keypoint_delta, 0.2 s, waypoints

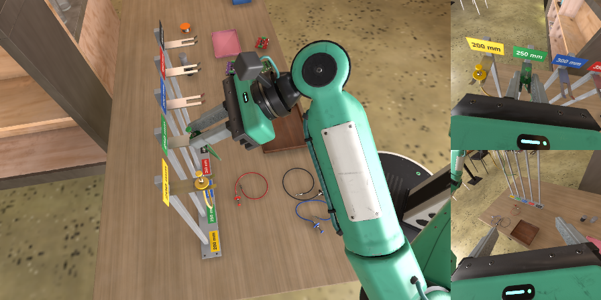R 260 311 778, -59 52 -62, -72 1 69, 110. L -76 364 239, -87 48 -12, -14 0 99, 21. Camera 829, -7 87 49, 100 8 0

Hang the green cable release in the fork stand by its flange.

R500500500500500500500500500 L500500500500501496499501505
